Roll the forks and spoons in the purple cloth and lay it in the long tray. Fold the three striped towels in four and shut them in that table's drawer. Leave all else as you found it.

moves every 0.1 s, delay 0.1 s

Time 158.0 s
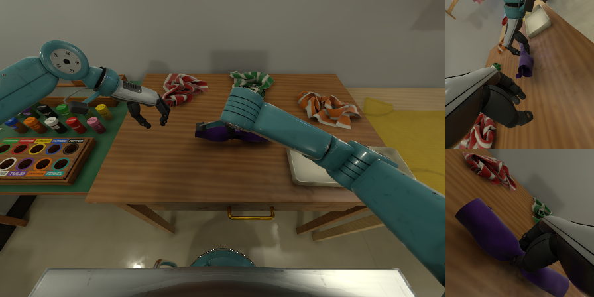C555 R509601334501600502506498600000t513535624i521548625m505551626e574575288 L451587332500600500406500465027t515474625i521432625m504433625e383549272 E500555

R521491495498500500500 L500500500
R527489494498500500500
R530489494498500500500
R530491493497500500500e527494494
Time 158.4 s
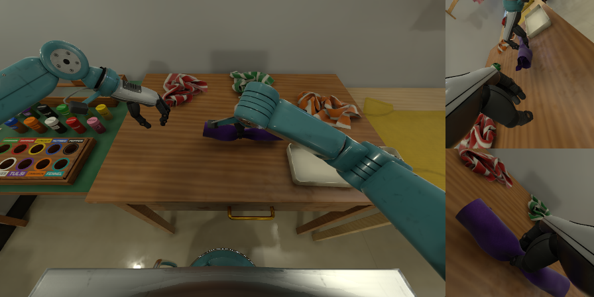C555 R517597332500600500506500600000t513535624i521548625m505551626e581575286 L450587332500600500406500465027t515474625i521432625m504433625e383549272 E500555

R530494492497500500500
R530496492497500500500
R529499492497500500500
R530499492497500500500
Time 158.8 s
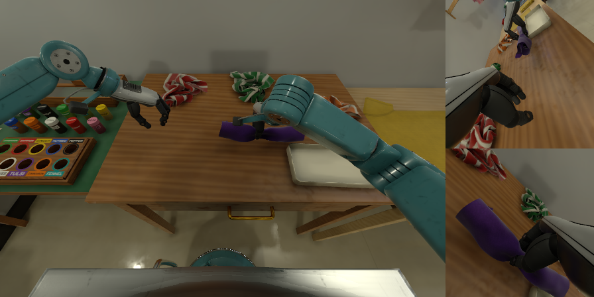C555 R529595329500600496505504600000t513535624i521548625m505551626e592573283 L450587332500600500406500465027t515474625i521432625m504433625e383549272 E500555

R530499491497500500500
R530500490497500500500
R530500490497500500500
R530500490497500500500
